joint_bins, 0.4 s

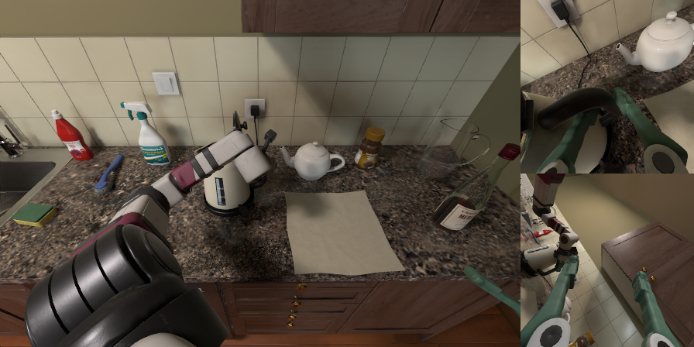R joints 36 12 53 -48 96 -147, 483 -91 287, -14 86 48, 58 -33 75, 87. L joints 15 56 110 -161 83 48, 507 439 157, 64 48 -60, 56 -82 -5, 23. Torso joints 850. Camera 112 59 596, 53 53 -66, 70 -71 0

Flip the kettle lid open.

129 128 126 128 129 127 221 129 127 127 129 128 127 138 128
